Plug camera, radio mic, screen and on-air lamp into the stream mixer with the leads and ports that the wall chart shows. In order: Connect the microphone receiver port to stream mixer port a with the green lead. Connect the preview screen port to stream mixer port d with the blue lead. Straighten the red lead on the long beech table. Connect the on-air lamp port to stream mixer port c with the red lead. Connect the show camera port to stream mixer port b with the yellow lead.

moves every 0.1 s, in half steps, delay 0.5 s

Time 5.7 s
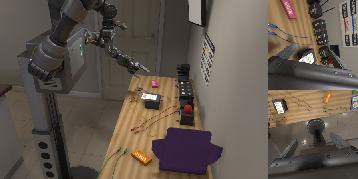C528 R467599543500600500489500401110e452518479 L524687654580560510556434450110e427625699

L477528475494484510500
L487516484496490505500
L494508492
L498502499500498500500
hold
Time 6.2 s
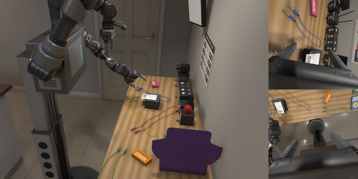C528 R467599542500600500489500401110e452518479 L516701647568568528574436479110e429646688

hold
hold
hold
R502500501500504500500
R506504505503508500500
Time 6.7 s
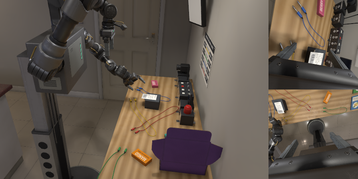C528 R467599542500600500489500401110e452518479 L513705644563571531577438485110e432649685

R512506510506516502500
R520508514509524502500
R525512516510532503500
R530516520515540504500
R536518525516548506500e549542489
R542522528516558509500e556550490
R548526530518566513500e559556489
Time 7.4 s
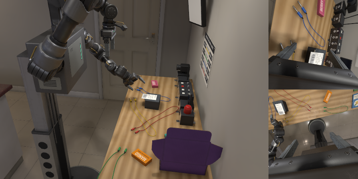C528 R468600543500600501486501401110e454519479 L513705644563571531577438485110e432649685

R552530531518572515500e558562487
R558536531519578518500e558570487
R562544529518584523500e560578485
R566550527519590527500e560586485
R567556523517596530500e557594482
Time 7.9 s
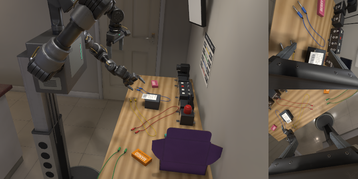C528 R476604549498599513450511414110e464527476 L513705644563571531577438485110e432650685

R568564518516600534500e554602483
R569572514515602539500e548606483
R569582508512604542500e543610484
R567592501511608546500e536612486
R562600495508608546500e529614485
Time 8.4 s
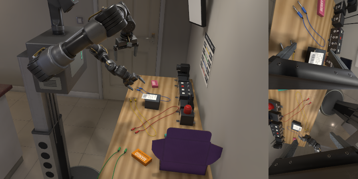C528 R491613556496595531406507467110e478545473 L513705644563571531577438485110e432649685

R554608488506608549500e523622485
R548614483503606549500e515622489 Le493508496
R539620478503604549500e508620488
R530622473498600548500e501612493
R520624470497598547500
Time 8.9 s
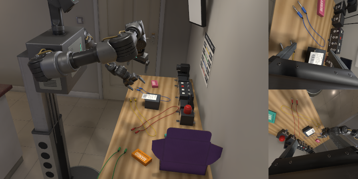C528 R507632559498590544418474550110e489571470 L513705644563571531577438485110e432650685

R510624467495592546500
R501620464494586542500
R494614464493580539500e481590494
R487608466492574535500e479586498
R483598467491568532500e477576496
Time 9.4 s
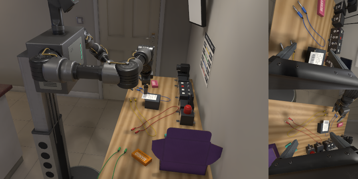C528 R519660555501588547502453588110e493600467 L513705644563571531577438485110e432650685

R480588468490560528500e479564498
R479576472491552523500
R481564476492542519500
R483552480494534516500
R484538484495524512500
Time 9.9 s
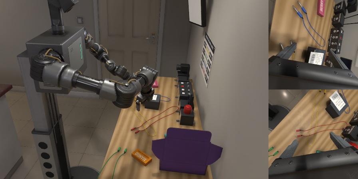C528 R519689547501591541573471562110e489622465 L513705644563571531577438485110e432650685

R491524489496516507500
R494512495
hold
hold
hold
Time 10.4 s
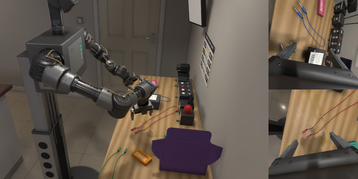C528 R514707540499594535596492526110e484635465 L513705644563571531577438485110e431650685

B500500499
B498500491
B494500478
R500498497 L500498497 B489500462
B486501449
R497498495 L498496496 B483501438
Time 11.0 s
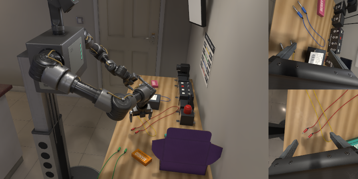C528 R513710539498594533598495520110e483637465 L513705644563571531577438485110e431650685

B481501432
R498500499 L500500497 B480501428
R497498500500502500500 L500500500500502500500 B480501427
L500500500 B481501429
R500500500 B483501435
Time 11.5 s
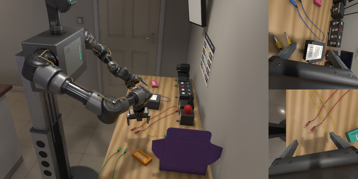C528 R508710527501594533599495510110e470637456 L519705631566571524575438477110e441650681

L500498500 B485501445
B487501456
R502500504 B491500469
L500500503 B496500485
R503500503500498500500 L500502506
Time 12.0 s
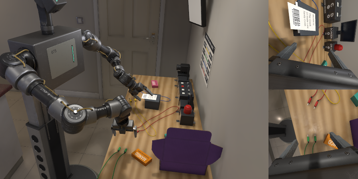C528 R488710498510594532598495482110e433637440 L526705596570571506566438457110e464651664

R504502501 L502502504
L502502501500498500500
hold
L498498499500500500500
hold
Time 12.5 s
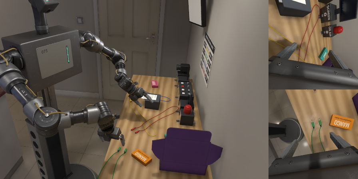C528 R474710485515594530595495468110e411637435 L526704576570571495559438448110e475651653

hold
hold
R502502501500500500460 L501500496500500500460
R505506510500500500460 L502506479500498506460
R510510522500500500460 L503512469504494511460
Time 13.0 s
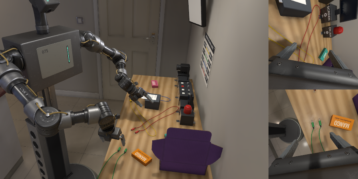C528 R474710485515594530595495469110e412637436 L526705576570571496559438449110e475650653

R514514533 L503522466506488518460
R522520545500500500460 L511526444505484525460
R527528552500500500460 L512540418504480535464
R525526548500500500460 L512544403502478541500
R520518532 L509538406502478538500
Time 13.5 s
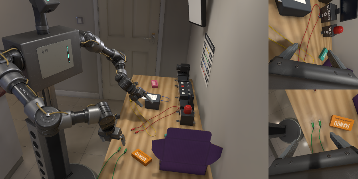C528 R475710486515594530595495469109e412637436 L527705575570572495560439449094e472655651

R510508516 L502528423500482531500
L501516446499488520500
L499508473498494512500
hold
hold
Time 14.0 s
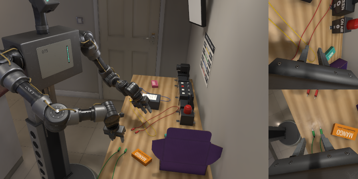C528 R480716497514594530595495469044e418640447 L529713559550586507579458456030e459680619

hold
R500504500
R499526502500500503500
R499550502500500506500
R497570500499500507500
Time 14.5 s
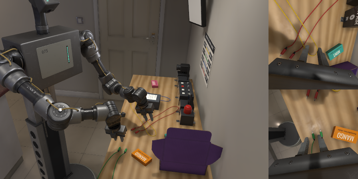C528 R481717499515594530595495469030e419640449 L529717547534593511589472464030e462682600

R499574502498500506500
R500566500
R499550502499500502500
R498528499
hold
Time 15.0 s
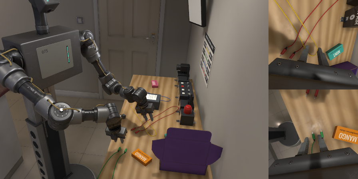C528 R481722499513594530595497469030e420641451 L529717548534593510589472464030e462682600

hold
hold
R500500500500500500470
hold
hold
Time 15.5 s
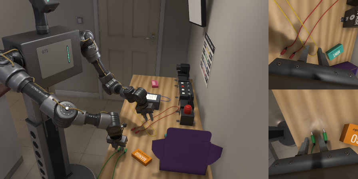C528 R481736499510595530595500469030e421646460 L529717548534593510589472464030e462682600

hold
hold
hold
R500488500
R500468500
R493446489
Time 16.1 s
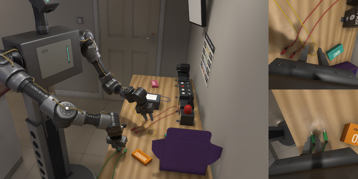C528 R481736499510595530595500469011e421646460 L529717548534593510589472464030e462682600

R480436470500500497500
R463438445501500496500 L492500491
R445454422500500494500 L481500473497498500500
R436466409500500494500 L467498449494498500500
R434472405e424490401 L453498426493500502500
R431472402500500497500e426482408 L441498411492500504500
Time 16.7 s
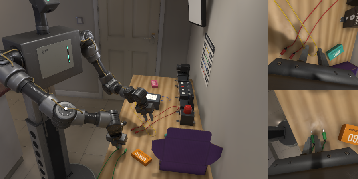C528 R481732499510595529595500469011e421644456 L529717548534593510589472464030e462682600

R432472404 L437500405492500504500
R434472405 L436500402489500504500
R434472405499498502500e429464429 L433500399489500504500
R436472409e435454435 L433500399489500504500
R438472416500500506500e440454444 L433498399490500502500
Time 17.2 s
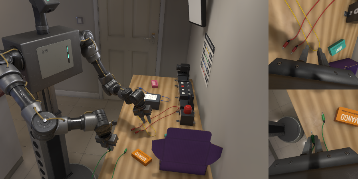C528 R468719481515595529595495469011e406643433 L523717539534594508589471466030e462683597

R449476431 L438498403489500504500
R463482448502500504500 L443498410489500504500
R477490468 L453500426492500504500
R490496487500500503500 L464500446
L477500468496500502500
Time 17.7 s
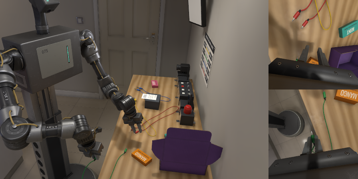C528 R452712457515595528595494469011e387635414 L507717515531595500590471468030e460682584

hold
L498500499
hold
hold
L497514503510498506500
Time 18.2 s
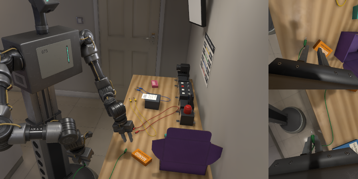C528 R443708446513595529595497469011e379630408 L494717495529596494591471470030e457681571

L493530505521496515500
L491546508533494523500
L489556509538496527500
L491558508533498523500
L492554506524498518500
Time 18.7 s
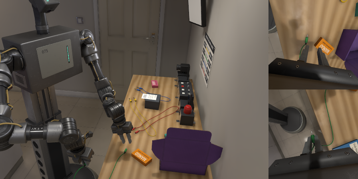C528 R443708446512595529595497469011e379630408 L493717493528596493591471471030e456681570

L495544503
R499498502 L497534503
L499520502500500500500
L500508500
hold
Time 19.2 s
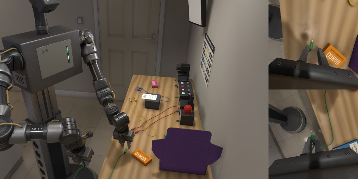C528 R443708446512595529595497469011e379630408 L491728495511598518595495469030e455676557

hold
hold
L500500503500500500470
hold
L500500500
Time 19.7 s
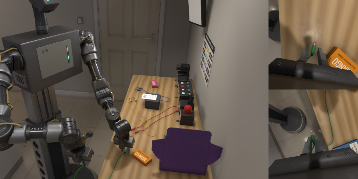C528 R443708446512595529595497469011e379630408 L490736496507597524595500470030e454674552

hold
hold
hold
R502496501503506500500 L500486500
R500490503507520498500 L499462502
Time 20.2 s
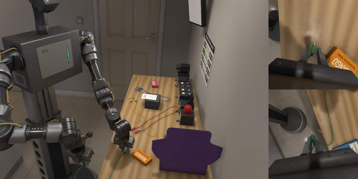C528 R443708446512595529595497469011e379630408 L490736496507597524595500470018e454674552

R502482504513536498500 L512434510498506493500
R502476504517550496500 L531414526496518481500
R503470505521558494500 L552406547492530467500e548520593
R503468505521564491500 L569408564486542457500
R505466504520566488500 L578416571488548456500
R502466501519566487500 L578422569495554459500
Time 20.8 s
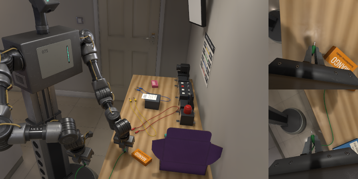C528 R444707446514594530593498464011e377630408 L491733495507597523595500470011e455674553

R498468499517566483500 L572432561505554463500
R497468495515568482500 L569438555514554465500
R495466493514566480500e432512500 L561446549517552467500
R495466490512566479500e441512505 L556450545520550470500
R492466491508568478500e448518509 L550450537521554476500
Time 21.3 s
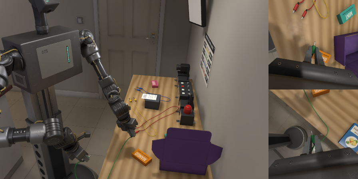C528 R444701447535588532565502424011e363634405 L503711506538592509580472447011e466678576

R491466489507568477500 L543448526520560483500
R489466488504566477500 L531446513522562492500
R488470487501560480500 L516450503525558505500
R486474488500554482500 L504460495527548512500
R491482489499538486500 L500478494518532510500
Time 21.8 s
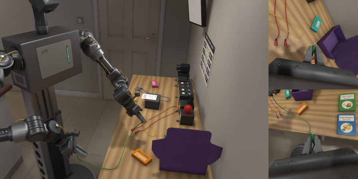C528 R444692445562577515515507401011e346637405 L519697519563577494539461416011e479672598

R494492492498522493500 L501488496510516503500
R500492497497510497500 L502496501
R502492504497506497500 L502498504503502503500
R508490509498506496500e481564550 L500498500503502503500
R505492507500506494500e471588578 L497496497503504503500
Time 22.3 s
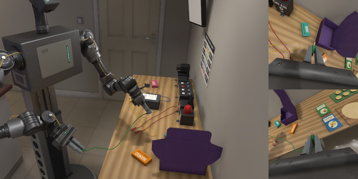C528 R441685443573565481465512407011e340646409 L526685522558578477492477403011e462682592

R495492496498508496500e465592594
R504484498497506495500e478604623 L498496499502504501500
R527466512498502490500e510630681
R525466508498504490500e533636743 L502498501502504501500
R489494485498514499500e538612783 L502498501503504503500
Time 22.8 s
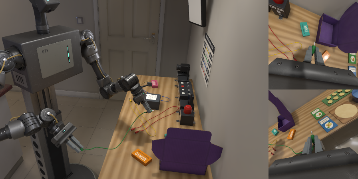C528 R441683443573562471455513412011e336656417 L526683522554581477485482403011e459683586

R464518472499516504500e539570761
R467516477499512504500e552532701 L497496500503502500500
R483500486499508502500e563508645 L498494499503504500500
R495498493e565498615 L500496497503504503500
R500500497e541494579
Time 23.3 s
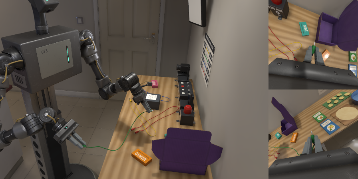C528 R443679444576558469453515413011e335682452 L526682521553582477483484403011e458683584

Re512496539
R497498500e492500509
Re487502497
Re490502494
Re494500492
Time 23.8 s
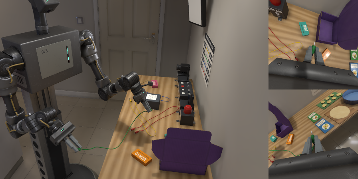C528 R438681441571559462445514418011e346691497 L526682522551583477479486403011e457683581

Re496502489
Re500502484
Re504502483
Re507502480
Re509502477
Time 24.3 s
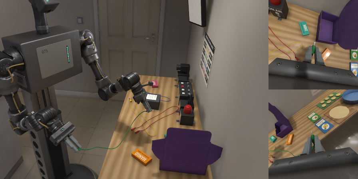C528 R438681441571559461445513418011e346691501 L526682522550583477479486403011e458683580

Re512500476
Re516500475
Re523498473
Re536498467
Re548496459
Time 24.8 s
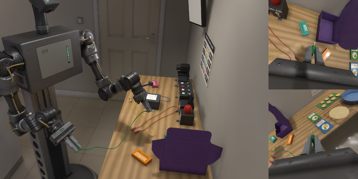C528 R438681441571558461445513418011e347691498 L526682522550583477479486403011e458683580

Re561496449
Re574494440
R497502497500506500500
R492506494500514500500e556488529 Le497498500
R500500500500500500500e500500500
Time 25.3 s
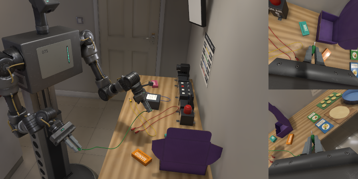C528 R438681441571559462445513418011e348691496 L526682522550583477479486403011e458683580

hold
hold
hold
hold
hold
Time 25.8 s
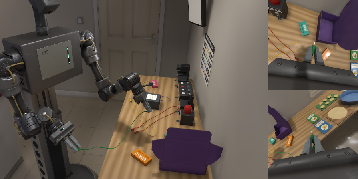C528 R438681440570558459442515420011e359692492 L526682521550583477479486403011e458684580

hold
hold
hold
hold
hold
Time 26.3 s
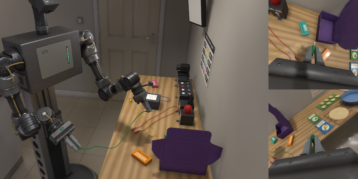C528 R438680441572557461444514418011e356691490 L526682521550583477479486403011e458683580

hold
hold
B500500502
B500500506
B500500512
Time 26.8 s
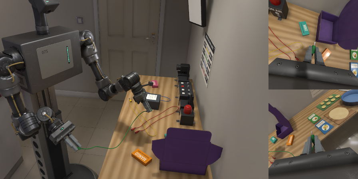C528 R438680441572557460444514418011e357691490 L526682521550583477479486403011e458683580

B500500518
B500500523
L500500503 B500500528
B500500533
R502500501 B500500538
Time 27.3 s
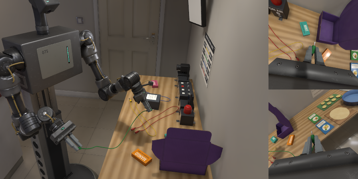C528 R439680442572557461445514418011e357691490 L526682523551583478481486403011e458683581

B500500542
L500500503 B500500547
B500500553
B500500556
B500500560
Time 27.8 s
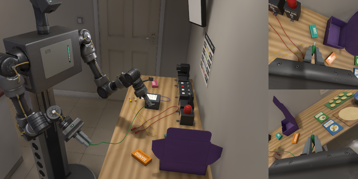C528 R449680448575557468452514413011e363691489 L528682537552583482489486402011e455683589

B500500563
B500500568
B500500570
R500498503 B500500573
L499500502 B500500576
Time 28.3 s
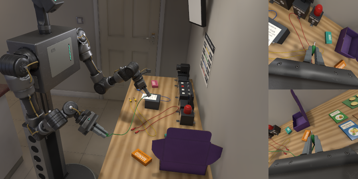C528 R469680467580557484471514405011e376691490 L528682570555583493509486401011e447683604

B500500578
B500500581
L499498502 B500500582
B500500586
B500500585
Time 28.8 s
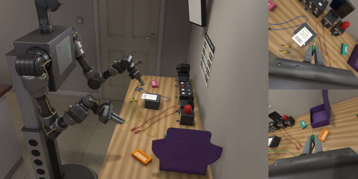C528 R488680496582557505497514401011e392691494 L518682611555583508535486407011e431683622

B500500586
B500500588
B500500587
B500500587
B500500587
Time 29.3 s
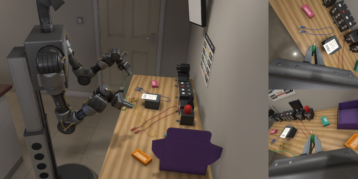C528 R500680535576557530527514405011e408691504 L493682654550583524562486422011e407684637

B500500586
B500500585
B500500583
B500500582
B500500580
